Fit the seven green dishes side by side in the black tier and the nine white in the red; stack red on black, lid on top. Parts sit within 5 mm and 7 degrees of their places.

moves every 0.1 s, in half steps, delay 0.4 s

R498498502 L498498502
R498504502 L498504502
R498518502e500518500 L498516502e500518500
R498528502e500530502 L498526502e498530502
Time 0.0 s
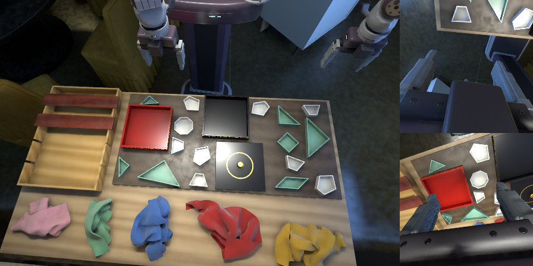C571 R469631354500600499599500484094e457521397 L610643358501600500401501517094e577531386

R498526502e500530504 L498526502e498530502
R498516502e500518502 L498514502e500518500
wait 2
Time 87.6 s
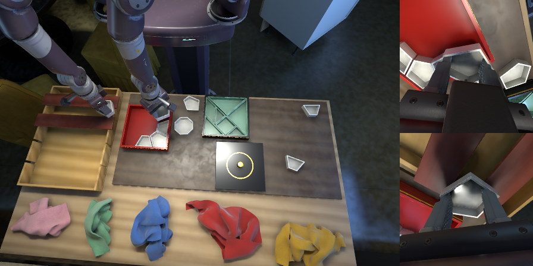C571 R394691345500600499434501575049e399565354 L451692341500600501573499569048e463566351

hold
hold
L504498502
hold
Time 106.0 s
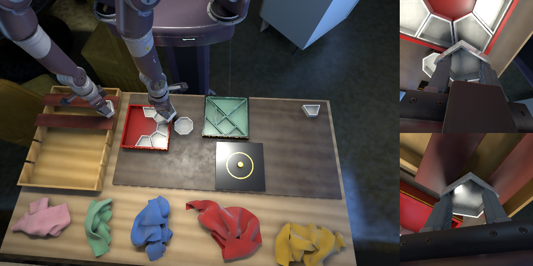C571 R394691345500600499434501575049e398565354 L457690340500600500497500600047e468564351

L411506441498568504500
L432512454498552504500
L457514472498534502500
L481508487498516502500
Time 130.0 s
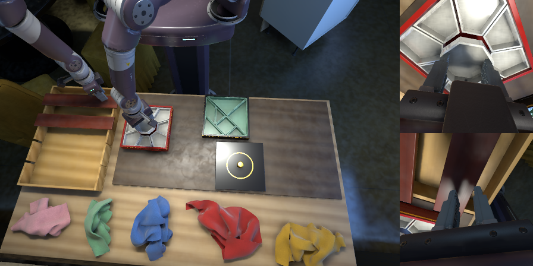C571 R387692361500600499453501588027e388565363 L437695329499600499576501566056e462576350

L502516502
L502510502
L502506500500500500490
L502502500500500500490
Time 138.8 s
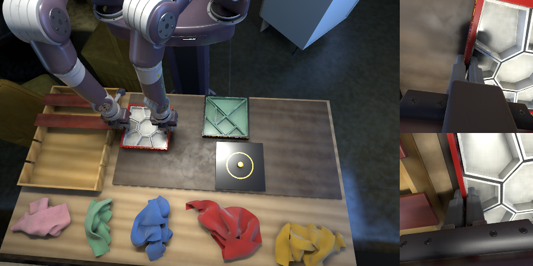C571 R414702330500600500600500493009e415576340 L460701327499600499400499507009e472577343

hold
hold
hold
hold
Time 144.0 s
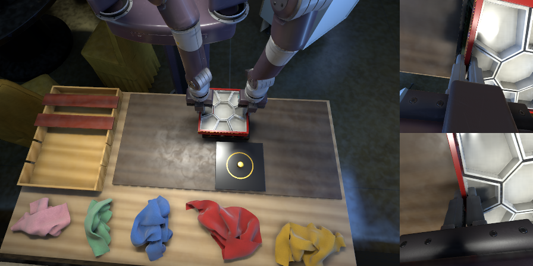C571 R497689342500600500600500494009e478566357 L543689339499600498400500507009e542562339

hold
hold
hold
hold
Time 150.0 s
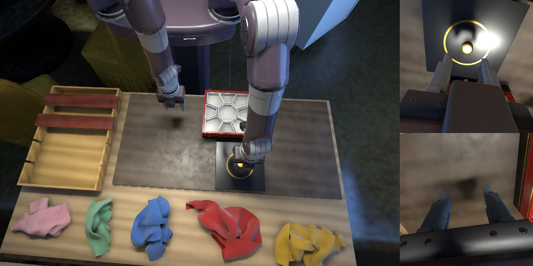C571 R470687344500600500600500494055e464560351 L534687287501600500400501505046e528571325

L498524502500500502500
L498534502
L500538502
L498542502
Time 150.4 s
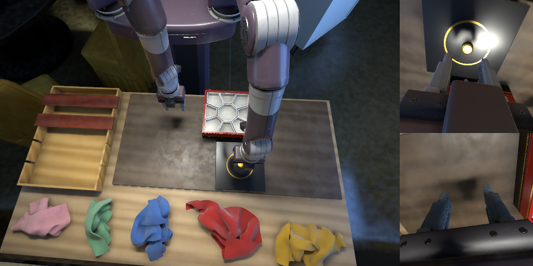C571 R470687344500600500600500493055e465560349 L534687287501600500400501505046e528572325

R498498502 L498546502
L498542502
L500530502
L498516502498500500460
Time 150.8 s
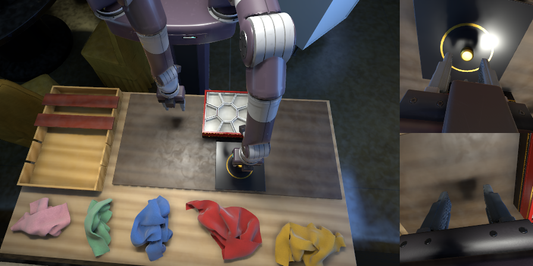C571 R470687344500600500600500494055e465560350 L534695287500600500400500505046e529577324

L498504502498500500460
L498498502500500500463
hold
L500494502
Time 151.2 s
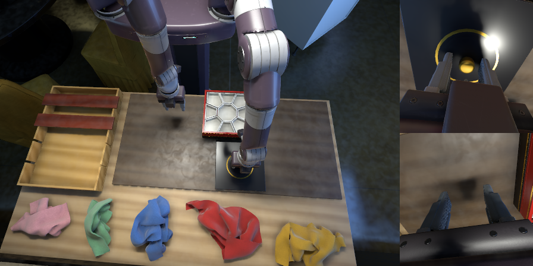C571 R470687344500600500600500494055e465560350 L534703287500600500400500505046e529586323

L500488502
L498466502
L498436502
L498414502
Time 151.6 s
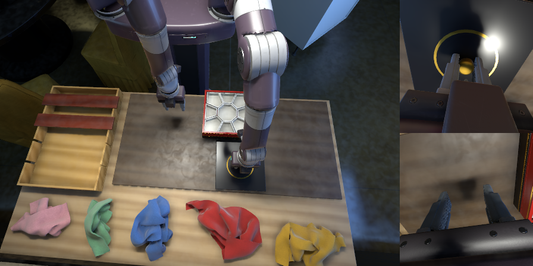C571 R469687344500600500600500494055e465560350 L534704287500600500400500505025e529587323

L498408502
L495422514500500500500
L490444538
L482466569
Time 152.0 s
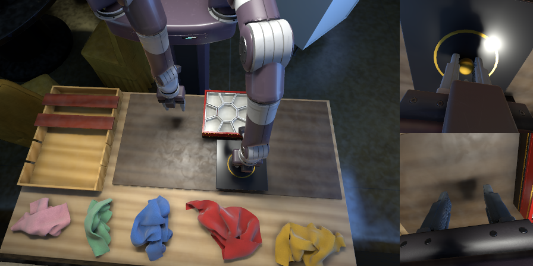C571 R470687344500600500600500494055e465560350 L534695287500600499400500505025e529580324

L474482603
L471492623502502500500
L471496629
L469500631502502500500
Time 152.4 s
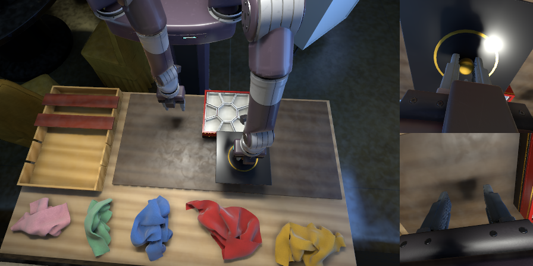C571 R470687344500600500600500494055e465560350 L533681293500600499400500505025e528565328

L469504631
L474508611502502500500
L482510579
L489510547
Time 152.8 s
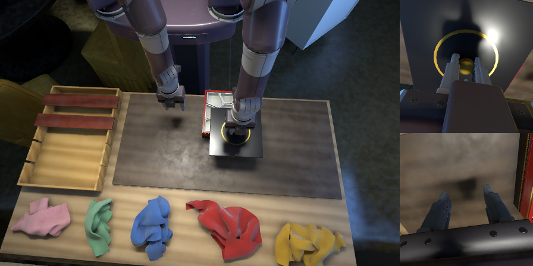C571 R469687344500600500600500494055e465560350 L527680318500600498400500506025e525555335

L495504522
hold
L498496502
hold
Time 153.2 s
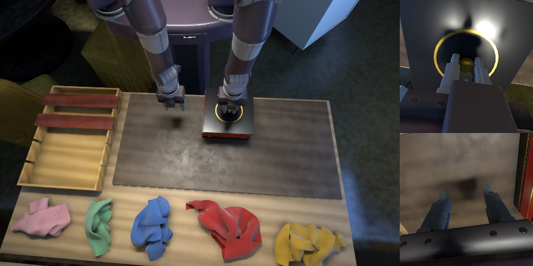C571 R469687344500600500600500494055e465560350 L523682339500600499400500507025e522555338

hold
hold
L496498502
hold
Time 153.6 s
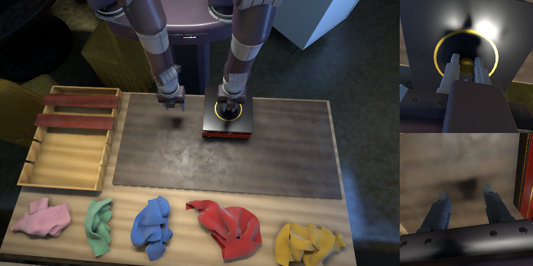C571 R470687344500600500600500494055e465560350 L522683340500600499400500507025e522556338

hold
hold
L498504502498500500500
L498512502496500500500
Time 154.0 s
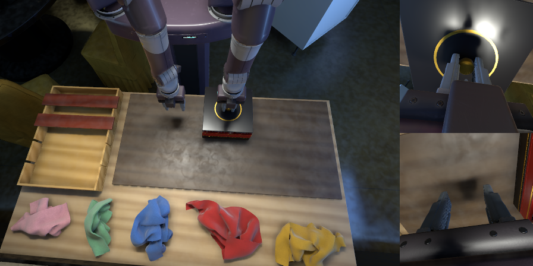C571 R470687344500600500600500494055e465560350 L522683340500600499400500507025e522556338

L498512502
L498510502
L498508502
L498506502
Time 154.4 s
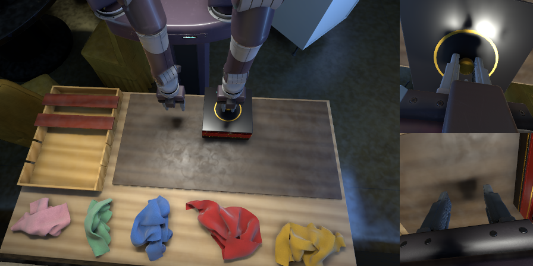C571 R469687344500600500600500494055e465560350 L522684340500600499400500507025e522557337

hold
hold
hold
L498500502500502500521
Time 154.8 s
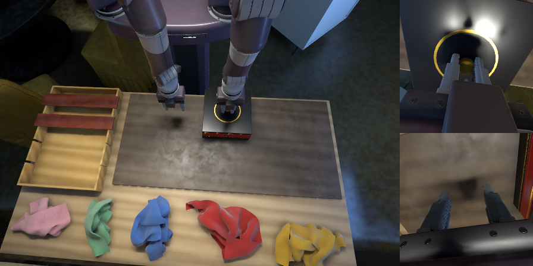C571 R469687344500600500600500494055e465560350 L522687340500600498400500507025e522561336

hold
hold
hold
L500496502
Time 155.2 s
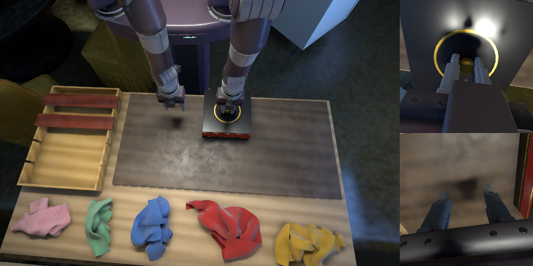C571 R469687344500600500600500494055e465560350 L522687340500600498400500507027e522561336

L500490502
L498480502
L498466502
L502456502500500500514
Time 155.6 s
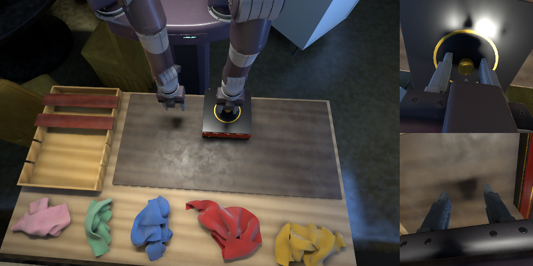C571 R469687344500600500600500494055e465560350 L522688340500600498400500508046e522561336

L520454493
L545456482
L578472468
L604490458500500498500
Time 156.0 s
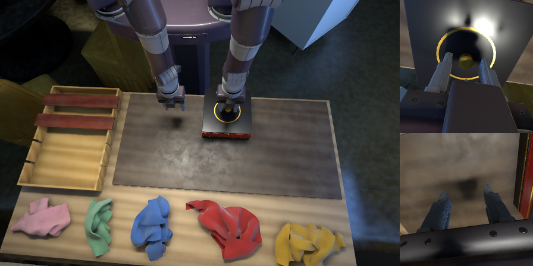C571 R469687344500600500600500494055e465560350 L522682340500600498400500508046e522557338

L617500454e581510512
Re500500500 L613498454e569514518
L588494463e549512519
L559496477
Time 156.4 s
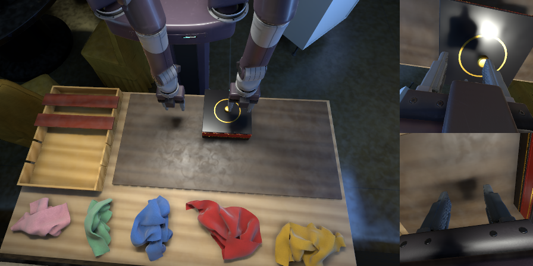C571 R469687344500600500600500494055e465560349 L535675335500600497400500508060e531548343

L530498492
hold
hold
hold
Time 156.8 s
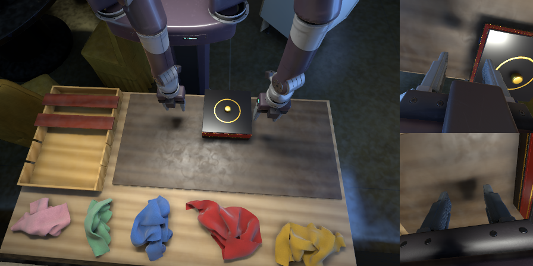C571 R470687344500600500600500494055e465560350 L557675326500600498400500508060e547551345

hold
hold
hold
hold
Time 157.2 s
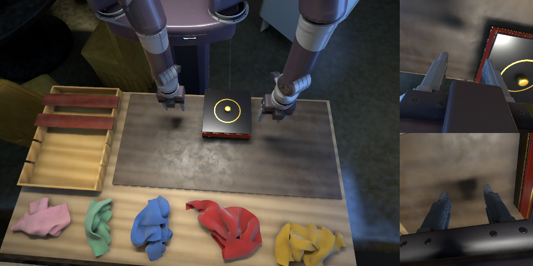C571 R469687344500600500600500493055e465560350 L558675325501600498400501508060e548551345

hold
hold
hold
hold
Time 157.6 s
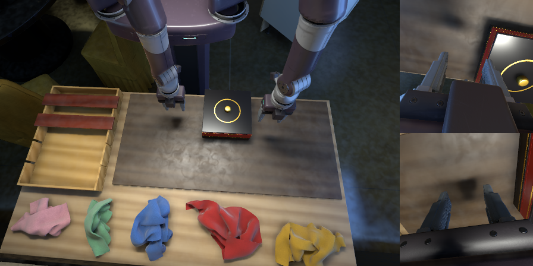C571 R470687344500600500600500494055e465560350 L559675325501600498400501508060e548551345

hold
hold
hold
hold
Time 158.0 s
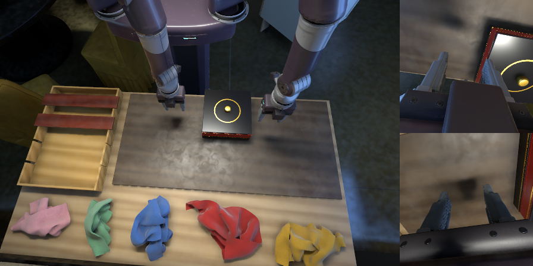C571 R469687344500600500600500494055e465560350 L559675325501600498400501508060e548551345

hold
hold
hold
hold
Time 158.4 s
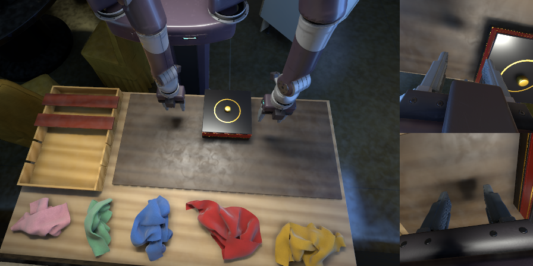C571 R469687344500600500600500494055e465560350 L559675325501600498400501508060e548551345

done
